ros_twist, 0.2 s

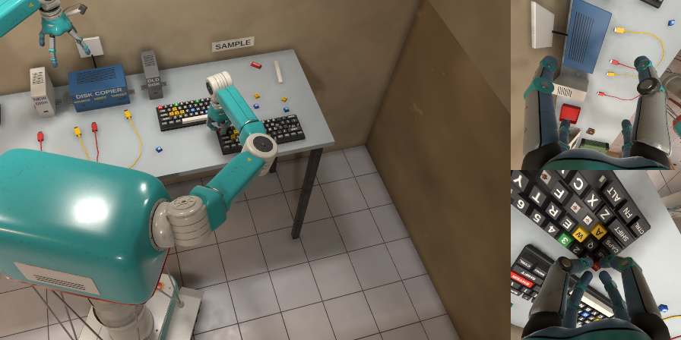R 565 -227 859, 1 0 -100, -45 89 -1, 17, tips 0 -15 122, 15 0 122, 0 16 123, -16 0 123. L 555 259 1122, 0 -1 -100, 0 -100 1, 126, tips 0 73 123, 73 0 123, 0 -73 123, -73 0 123. Base. Camera -463 -494 2194, 55 7 -83, 20 -98 5

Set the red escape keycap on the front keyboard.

right_twist: {linear: {x: -0.001, y: 0.002, z: 0.006}, angular: {x: 0.00, y: 0.00, z: 0.00}}
right_gripper: {position: 0.012}
right_thumb: {thumb_x: 0.000, thumb_y: 0.024, thumb_z: 0.001}
right_index: {index_x: -0.021, index_y: 0.000, index_z: 0.001}
right_middle: {middle_x: 0.000, middle_y: -0.018, middle_z: 0.003}
right_ring: {ring_x: 0.015, ring_y: 0.000, ring_z: 0.003}
left_twist: {linear: {x: 0.000, y: 0.000, z: 0.000}, angular: {x: 0.00, y: 0.00, z: 0.00}}
left_gripper: {position: 0.126}
left_thumb: {thumb_x: 0.000, thumb_y: 0.000, thumb_z: 0.000}
left_index: {index_x: 0.000, index_y: 0.000, index_z: 0.000}
left_middle: {middle_x: 0.000, middle_y: 0.000, middle_z: 0.000}
left_ring: {ring_x: 0.000, ring_y: 0.000, ring_z: 0.000}
cmd_vel: {linear: {x: 0.000, y: 0.000}, angular: {z: 0.00}}
